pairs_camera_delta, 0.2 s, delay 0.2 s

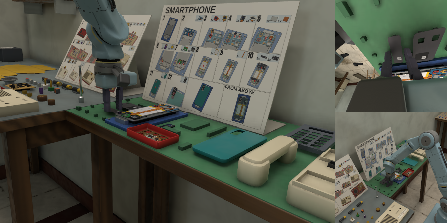R -153 -13 743, -4 96 27, 71 -17 69, 26. Camera 222, 4 -96 -28

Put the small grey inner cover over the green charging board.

position x=+1 y=+1 z=+2 rotation rx=+0.0 ry=+0.0 rz=+0.0
